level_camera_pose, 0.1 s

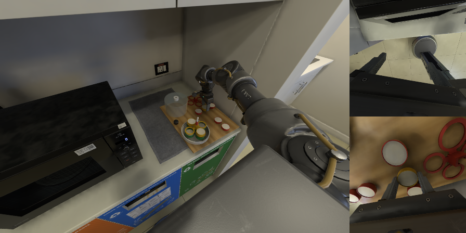R 226 616 693, 12 99 4, -34 0 94, 51. L -439 266 0, 0 100 0, 98 0 21, 110. Base. Head -32 46. Camera 1578, 0 72 69, 100 0 0
R556654423512599504466500594051 L390566250500600500598500521110 B500500500 E500500

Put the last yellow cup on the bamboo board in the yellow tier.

R556649420511599504466501594048
